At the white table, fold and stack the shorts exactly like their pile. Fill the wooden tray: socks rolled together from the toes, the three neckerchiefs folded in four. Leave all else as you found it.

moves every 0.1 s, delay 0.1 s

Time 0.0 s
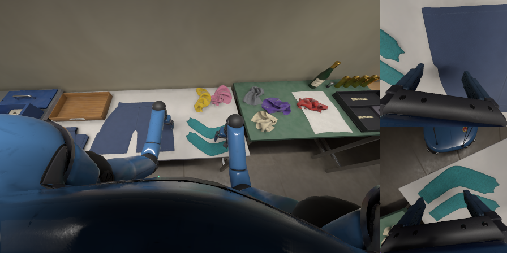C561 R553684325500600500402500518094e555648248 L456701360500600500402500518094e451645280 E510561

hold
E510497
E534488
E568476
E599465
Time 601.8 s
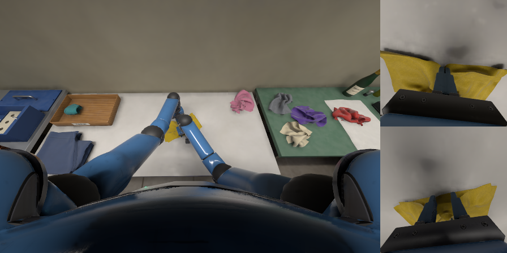C560 R491698346494599514407500462036e537644270 L479702374506599486593500538002e460622307 E500560

hold
R500500500499500500500
hold
hold
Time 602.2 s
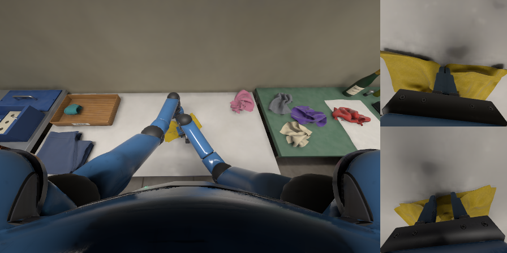C560 R490698346494599512407500462036e537643271 L479702374506599486593500538002e460622307 E500560

R500502501
R500504503501500500500
R500504505
R499504505501500500497
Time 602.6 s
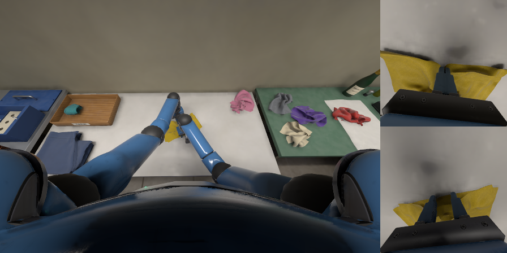C560 R490700347494599513407500462036e536643272 L479702374506599486593500538002e460622307 E500560

R499505504
R499505504
R500504504
R500504504501500501500
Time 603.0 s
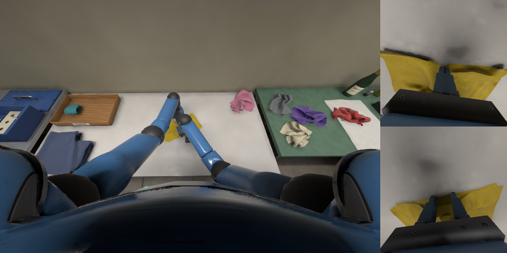C560 R490702349495599514407500462033e536642273 L479702374506599486593500538002e460622307 E500560

R499503503
R499502501
R500502500
R500502500
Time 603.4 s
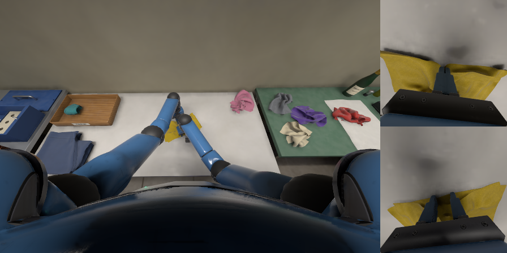C560 R490703350494599515407500462033e536642273 L479702374506599486593500538002e460622307 E500560

hold
hold
R500502500500500499495
hold
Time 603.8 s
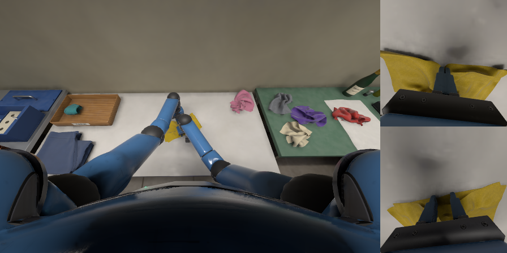C560 R490703350494599515407500462033e535642274 L479702374506599486593500538002e460622307 E500560

hold
hold
R501502500500500500500
hold
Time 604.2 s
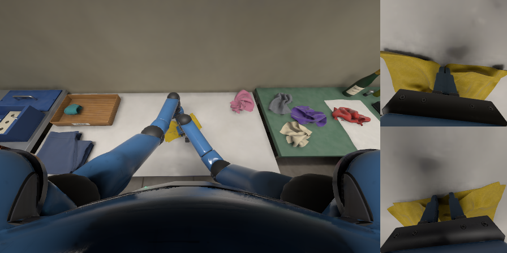C560 R490703350494599515407500462028e536642274 L479702374506599486593500538002e460622307 E500560

hold
R501502499500500500495
hold
hold
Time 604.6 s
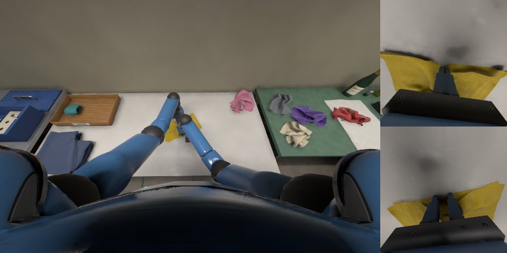C560 R490703350493599515407499462023e536642273 L479702374506599486593500538002e460622307 E500560

hold
R501502500500500499495
hold
hold
R500502499500500500495
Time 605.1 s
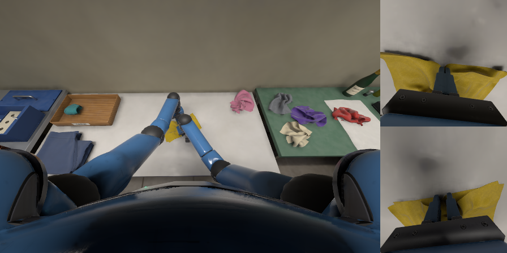C560 R490703350494599515407500462018e536642274 L479702374506599486593500538002e460622307 E500560

hold
hold
hold
R501502499500500499496
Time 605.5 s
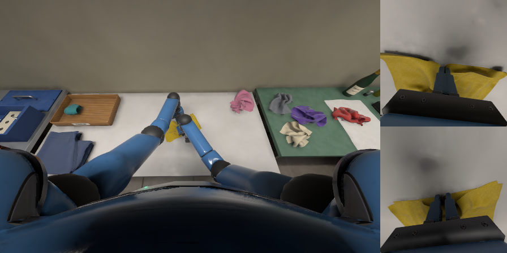C560 R490703350493599515407499462013e536642273 L479702374506599486593500538002e460622307 E500560

hold
hold
R501502500499500500497
hold
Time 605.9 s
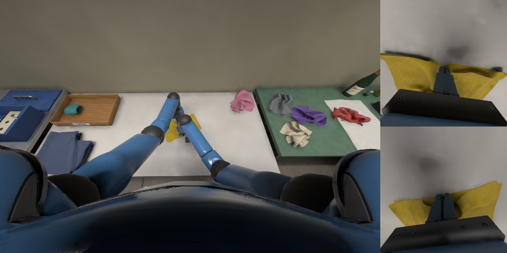C560 R490703350494599514407499462002e536642274 L479702374506599486593500538002e460622307 E500560

R501502500500500499505
hold
R501502499500500500495
hold
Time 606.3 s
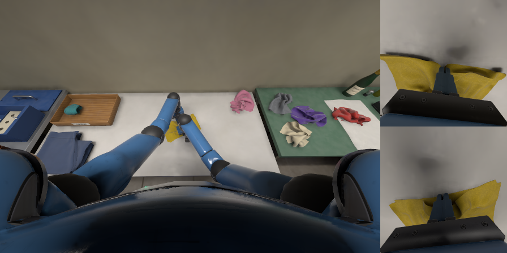C560 R490703350494599515407500462005e536642274 L479702374506599486593500538002e460622307 E500560

hold
hold
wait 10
R500499499 L499498500
R500497499 L499496501
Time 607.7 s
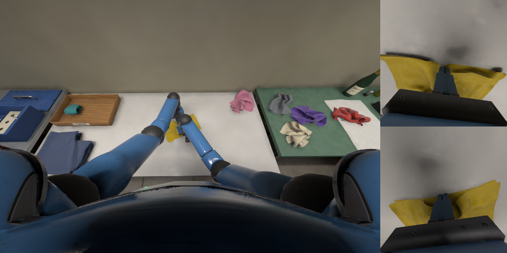C560 R490703350493599515407499462002e536642273 L479702374506599486593500538002e460622307 E500560

R500495500501500500500 L499495501
R500493500 L500493502
R500491499 L500492501
R500491499501500500500 L499492501
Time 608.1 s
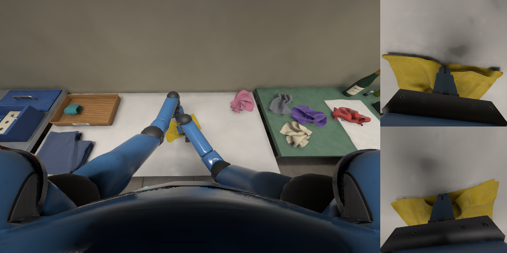C560 R490701349494599515407500462002e536643273 L479700374506599486593500538002e460623306 E500560

R501492499 L499492501
R500492499 L499492502
R500492500501500501500 L500493502
R500492500 L500493502
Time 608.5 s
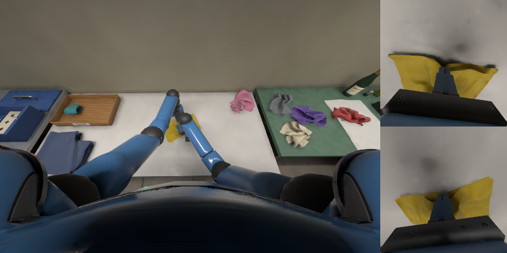C560 R490697349493598516407500462002e536643272 L478697375506599486593500538002e459623307 E500560

R501493499 L499494501
R500495499 L499495500
R500497500 L500497500
hold
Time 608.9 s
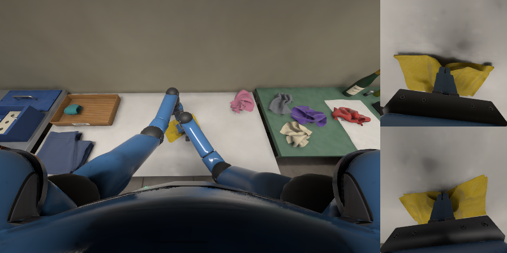C560 R490694349493598517407500462002e536643272 L478694376506599486593500538002e459623306 E500560

hold
hold
R500499499501499499500 L500498500500499499500
R500497499501498498500 L500497500500498498500
R500494499501498498500 L499495499501498498500
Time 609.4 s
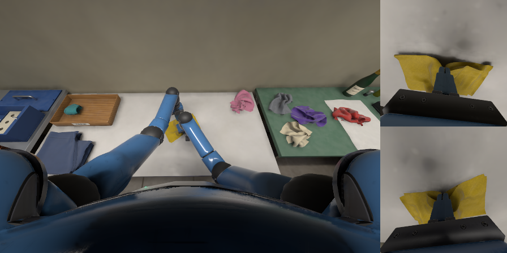C560 R490694349494598518408501461002e536643271 L478694376507599486592499539002e459623306 E500560

R500492500501498498500 L499492499501498498500
R501490500501498498500 L499489500501498498500
R501488500501498498500 L500488500501498498500
R501487500501497498500 L500488499501497498500
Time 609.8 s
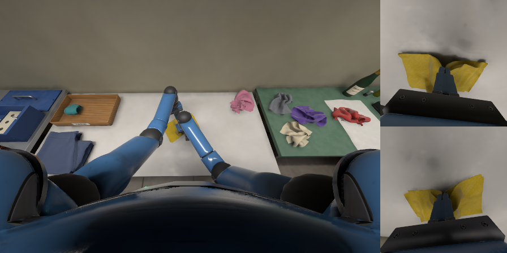C560 R490690349496598519409504458002e536643272 L478690376510599488591496542002e457625304 E500560

R501486500501497498500 L499487499501497498500
R501486500501498498500 L499486500501498498500
R501486500501498497500 L499486500501498498500
R501487500501498497500 L499487499501498498500
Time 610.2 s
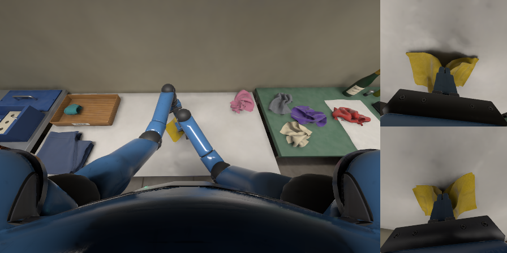C560 R491684349498598520411508455002e535643272 L477684376514599490589492545002e456627302 E500560

R501488501501497498500 L499488499501497498500
R501489501502496498500 L499489500501496497500
R502489501503494497500 L498490499502494496500
R502489501503493496500 L498490499503493496500
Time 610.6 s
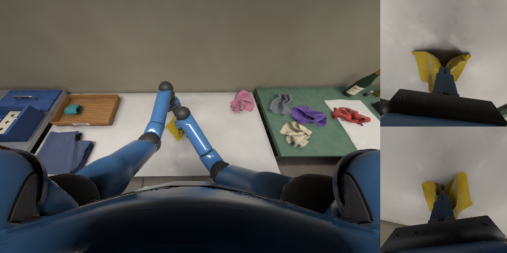C560 R491679349501597523414512451002e534642272 L477679375518598493586488549002e455629300 E500560

R502490501503493496500 L498489499503493497500
R502490502503493496500 L497489498503493497500
R503490502503494496500 L497490498503494496500
R504489503503494497500 L497490499503494496500
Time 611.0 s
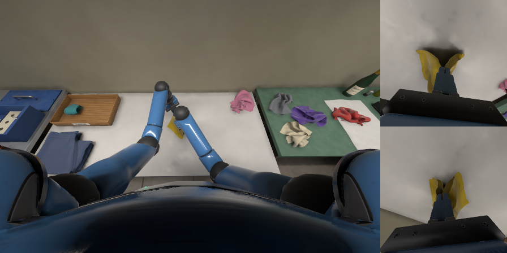C560 R492675350504596527421519442002e534642272 L476674375524597500579481558002e453632296 E500560

R504489503503493497500 L497490498503493496500
R503490503503493496500 L497490498503493497500
R503490503503493496500 L497490497502493497500
R503489504503493496500 L497489498503493496500
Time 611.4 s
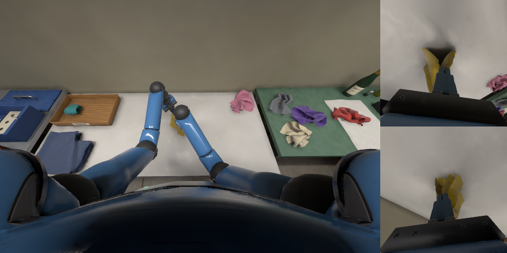C560 R494670352505595532428526436002e534642272 L474670374528596507572474564002e451635293 E500560

R503490504503494496500 L497490498503493496500
R503490503503494497500 L497491498503494497500
R503490503503493497500 L497491498503494497500
R503491504503493496500 L498491498503493496500
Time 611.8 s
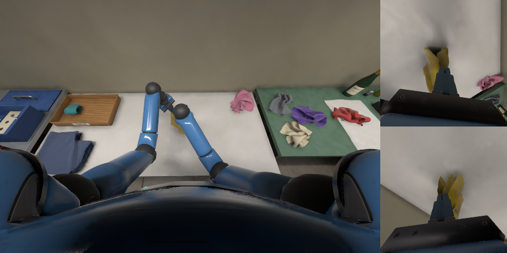C560 R495666353507593536435532431002e534642272 L473666373532594513565468569002e450637290 E500560

R502491504503493496500 L498490498503493496500
R502491504503493498500 L498491498503493497500
R502491504504493499500 L497491498503492498500
R502490505504492499500 L497490499503492499500
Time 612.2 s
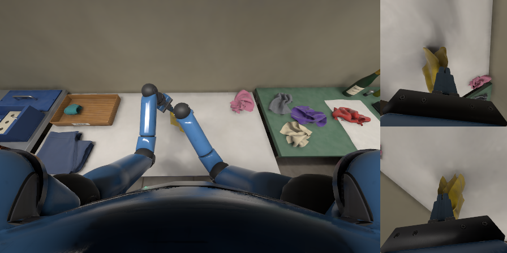C560 R496662355506591542446538425002e534643271 L472662372535591522554461575002e448639285 E500560

R502490505503492499500 L497490498503493499500
R502490506503492499500 L497490498503493499500
R501490507504492498500 L496490498503492499500
R501490507503493499500 L496491498503492499500
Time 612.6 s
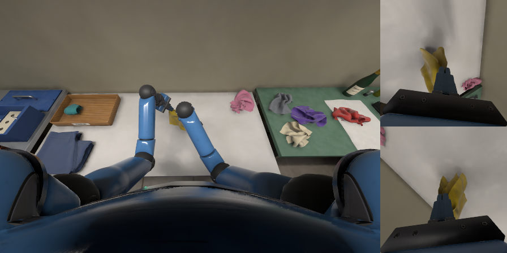C560 R497658358502588547456543421002e535643272 L470657372533589530545457578002e448641282 E500560

R501490507503493499500 L496491498503492499500
R500490508503492499500 L496490498504492499500
R500490508504492499500 L497490498504492499500
R500490508504492499500 L497490498503492499500
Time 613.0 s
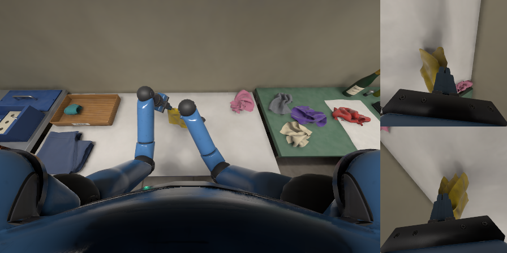C560 R497653361498586551466548419002e535642273 L469653371530587539534452581002e448642278 E500560

R500491508503492499500 L497490498503493499500
R499491508503493499500 L497492498503493499500
R499491508503493499500 L497492498503492499500
R499492507504492499500 L498492498503492499500
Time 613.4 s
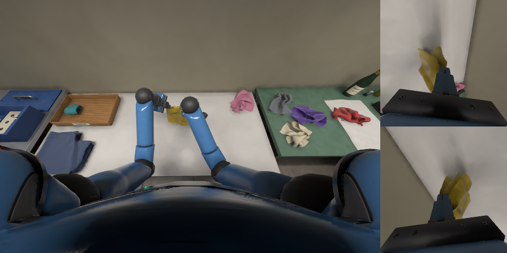C560 R497649365493583555476552418002e536642274 L467649370527585546524448582002e448644276 E500560

R499493506504492499500 L498493499503492499500
R499494505503492499500 L499494499503492499500
R499494505503492499500 L499494498504493499500
R499495505503493499500 L498495499504493499500
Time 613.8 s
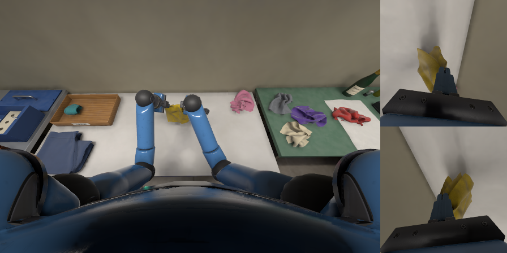C560 R496647368488581558487557419002e537642275 L467646370522582553513443581002e449645273 E500560

R500496504503493499500 L498496499503492499500
R499497502503492499500 L500498499503492499500
R500499501503493499500 L500499500503493499500
R500499500503496499500 L500498500502496499500
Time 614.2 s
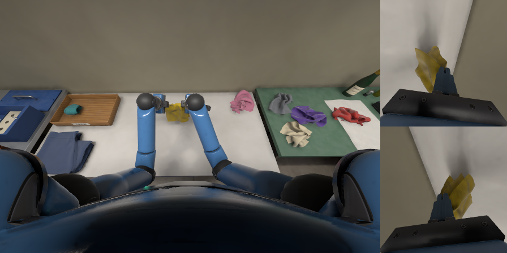C560 R496645369483579559496560420002e538642275 L466645369518579559504440580002e449645270 E500560

hold
hold
hold
hold
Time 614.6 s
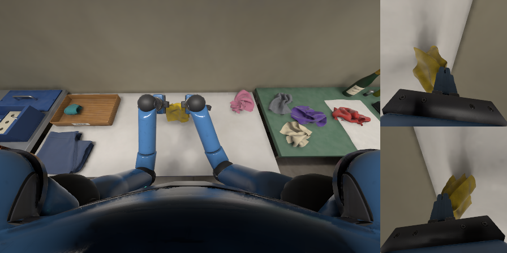C560 R496645369482577561500562421002e538643274 L466645369516578561501438579002e449646269 E500560

hold
hold
hold
hold
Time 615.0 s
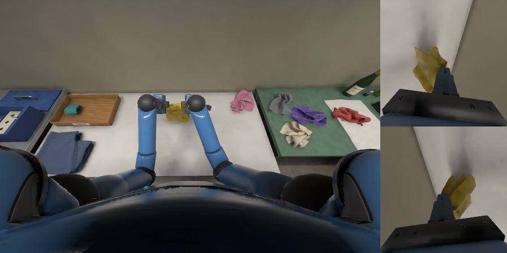C560 R496645369482577561499562421002e538643274 L466645369516578561501439579002e449646269 E500560

hold
B500502500
B500506500
B500511500
B500516500
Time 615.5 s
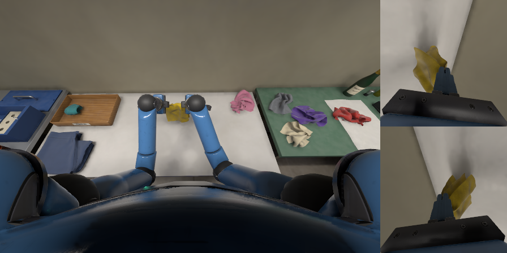C560 R495645369481577561499562421002e536643274 L466645369516578561501439579002e448646269 E500560

B500522500
B499527500
B499532500
B500536500
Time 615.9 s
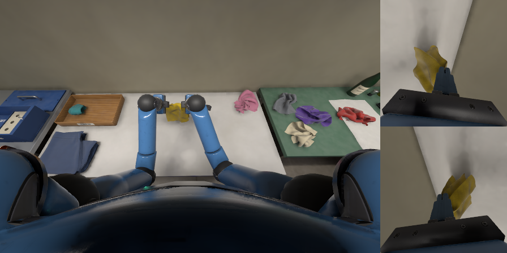C560 R496645369481577561499562421002e536643274 L466645369516578561501439579002e447646269 E500560

B500540500
B500544499
B500548499
B500551500
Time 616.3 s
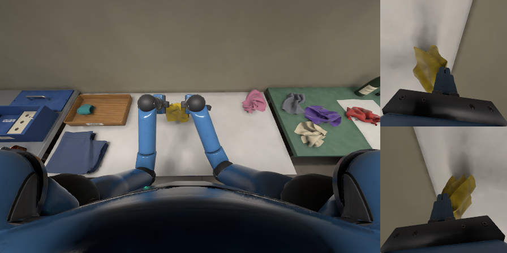C560 R496645369481577561499562421002e535643274 L466645369516578561501439579002e446646269 E500560

B499554500
B499556500
B499559500
B500560500
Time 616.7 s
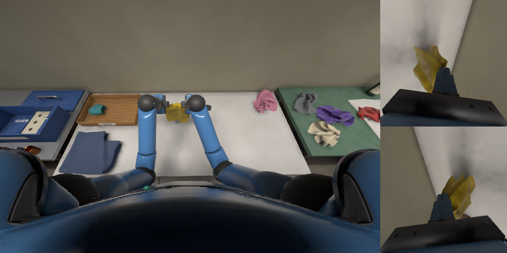C560 R496645369482577561499562421002e535643274 L466645369516578561501439579002e446646269 E500560

B500561499
B500562500
B499563500
B499563500
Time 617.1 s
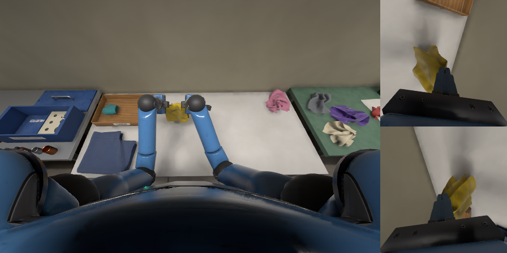C560 R496645369482577561499562421002e538643274 L466645369516578561501439579002e449646269 E500560

B500562499
B500560500
B500559500
B499557500
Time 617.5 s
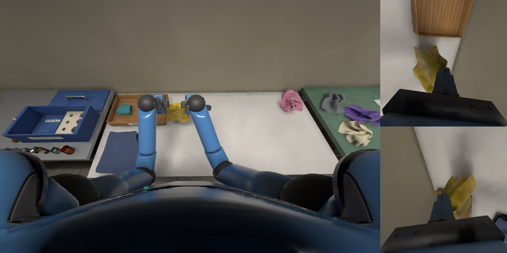C560 R496645369482577561500562421002e535643274 L466645369516578561501439579002e447646269 E500560

B500555499
B500552500
B500549500
B499545500
